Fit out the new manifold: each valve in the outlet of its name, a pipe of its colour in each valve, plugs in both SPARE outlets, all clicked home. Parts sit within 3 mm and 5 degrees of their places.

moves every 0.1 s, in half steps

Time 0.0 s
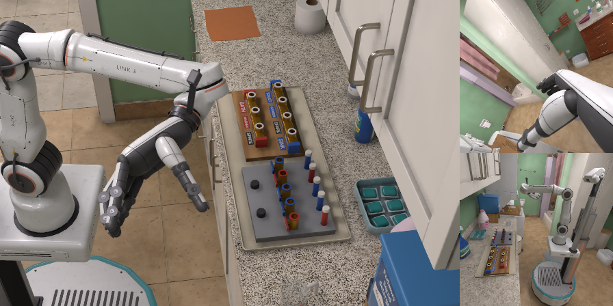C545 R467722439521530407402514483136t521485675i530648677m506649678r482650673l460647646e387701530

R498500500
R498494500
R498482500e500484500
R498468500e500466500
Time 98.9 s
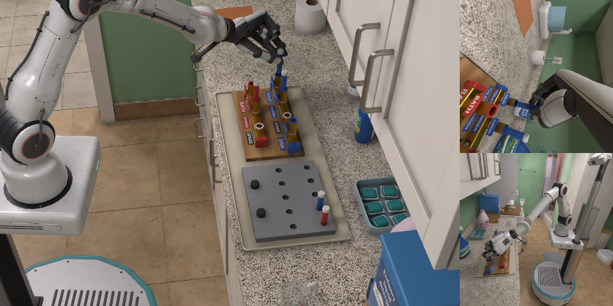C545 R535791645580558482521501598008t521552676i534582678m509581678r485561579l469560572e417690567

R498510500
R498514498
R498510498
hold
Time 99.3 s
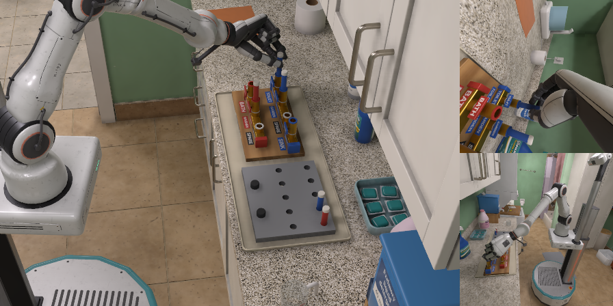C545 R536793645580558482521501598008t521552676i534582678m509581678r485561579l469560572e418691568

R498496498
hold
R498498496t504529489i497484494m499487494
R498506494504500500500t506540482i496478491m499481491
R498514492508500502500t506542481m498480490
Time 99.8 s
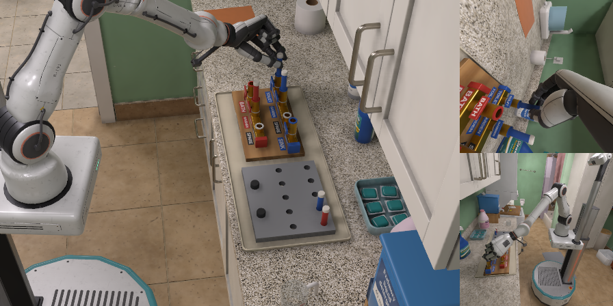C545 R535794645580558483521499598007t521553676i535582678m510580678r485561579l469560572e418691568

R498522492i495478491
R498524494502500500500
R496532494
R496540492
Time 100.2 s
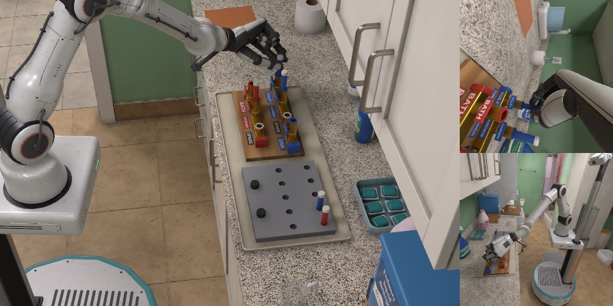C545 R535796645580558485521496598005t518554676i533582678m506580678r485561579l469560572e419692568

R496540490
hold
R498524494
R500508496
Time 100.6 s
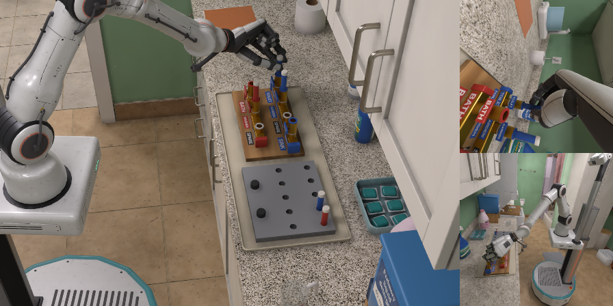C545 R535796645580558485521496598005t518554676i533582678m506580678r485561579l469560572e419692568

R500498496
R500490498498500502500
R500490498
hold
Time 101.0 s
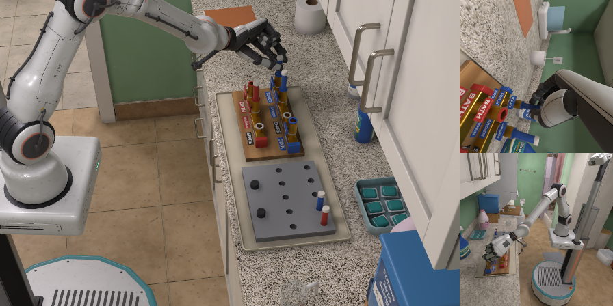C545 R535796644579560485521497598006t520554676i533582678m506579678r485561579l469560572e419691567

Rt506541481
hold
Rt504532487i497483494m501486493
R498494498t501511497i499494498m501495498
R498496498t500499500i500501500m499500500
Rt500499500m499501500
R498498498t500499499i500502499m499502499
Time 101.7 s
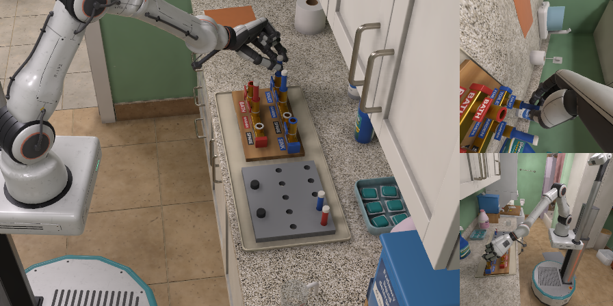C545 R536795644579559485521497598010t520550677i534584678m506581678r485561579l469560572e419691568

Rt499499499i500502499m500502499
Rt500495500i500506500m500506500r500499502l500499502
Rt501492500i500506500m502508500
Rr500497508l501497507
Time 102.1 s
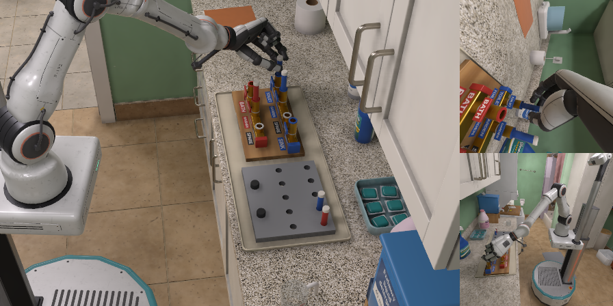C545 R536796645579559485521497598024t520544676i534590678m507588678r485560582l468558574e419691568

Rt501497500i500501500m502503500r500498505l501499504
R496500498r501496506l501498507
Rr501498505l501499506
hold
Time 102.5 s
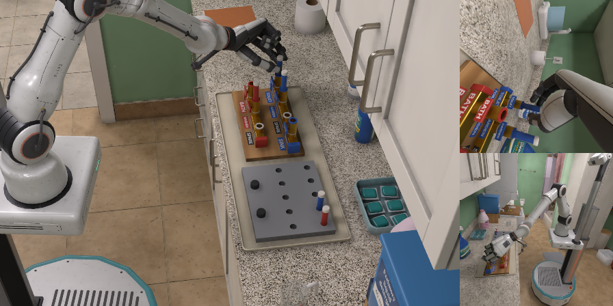C545 R535796645579559485521497598026t521542676i534590678m508590678r487556590l469556583e419691568

Rr500500503
Rm501500500r499501502l501500501
R492492498r499501502
R482478500
R472456500
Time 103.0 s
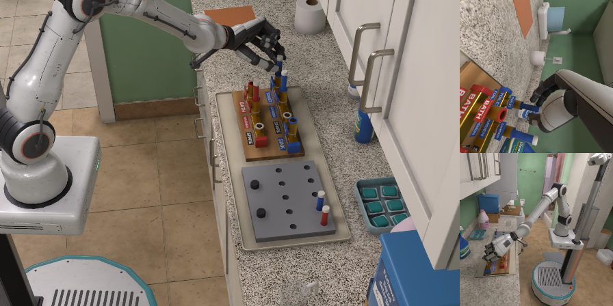C545 R534794645579559485521497598026t521542676i534590678m509590678r486557593l470556584e417690567

R466436494
R474434468
R494452430
R511476404
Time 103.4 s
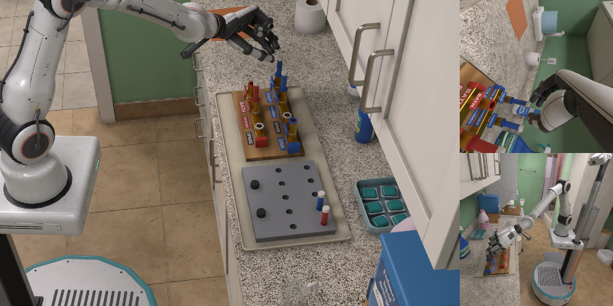C545 R529782638580559485521497598026t521542676i534590678m509590678r486557593l470556584e409683559

R517490392
R517500390498502500500
R517504388498502498500
R515508392
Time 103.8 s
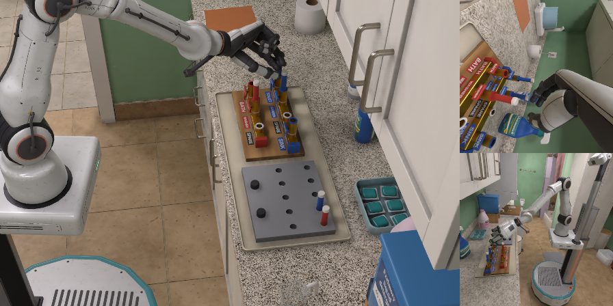C545 R532781616580558485521497598026t521542676i534590678m509590678r486557593l470556584e406679549

R515510394498502500500
R517512394496502500500
R517514394496502498500
R517516394
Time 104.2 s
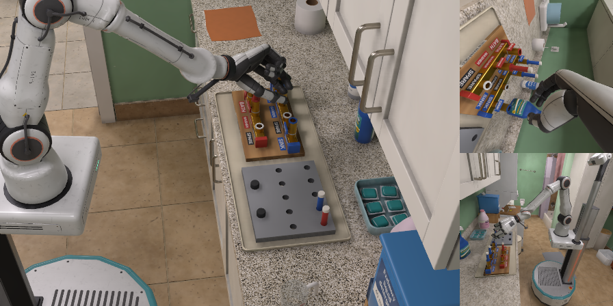C545 R536784593581557484520498598026t521542676i534590678m509590678r486557593l470556584e406678543

R515516396
R515520398498502498500
R517522398
R517526396
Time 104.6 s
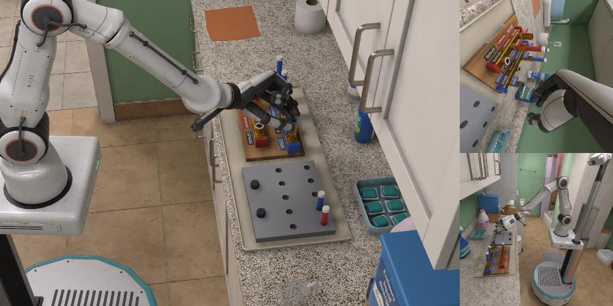C545 R539789571581556484520498598026t521542676i534590678m509590678r486557593l470556584e409679537

R517528398498502500500
R517530400496502498500
R519532404
R521536404
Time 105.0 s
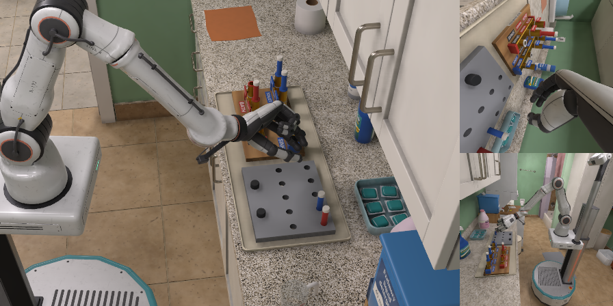C545 R543796549582555483521500598026t521542676i534590678m509590678r486557593l470556584e416682531

R520542410
R518546426
R516544450
R512532474
